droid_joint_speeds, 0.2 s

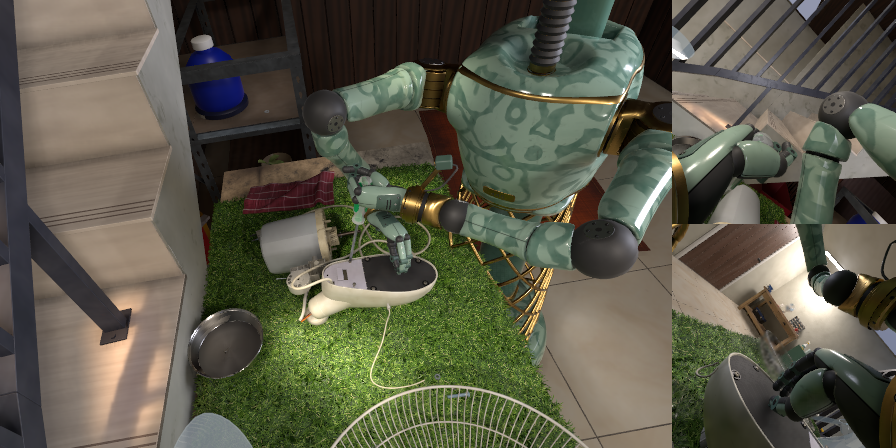R joints 104 18 -12 132 -71 83 -36, 286 -112 101, 36 35 -86, 37 79 48, 6, tips 12 31 104, 18 50 105, 4 50 105. L joints 84 2 69 105 132 -38 -143, 280 -220 295, -40 -92 5, -92 39 -8, 0, tips 30 -57 88, 15 -31 53, 5 -31 50. Torso joints 472. Camera 730 144 740, -52 -48 -71, -60 79 -10

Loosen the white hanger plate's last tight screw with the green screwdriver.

[0.01, 0.00, 0.00, 0.01, 0.00, 0.00, 0.00, 0.64, 0.005, -0.005, 0.000, 0.000, 0.000, 0.000, 0.000, 0.000, 0.000, -0.05, -0.38, -0.06, 0.18, 0.93, -1.19, -0.78, 1.00, 0.000, 0.000, 0.000, 0.000, 0.000, 0.000, 0.000, 0.000, 0.000, -0.002]
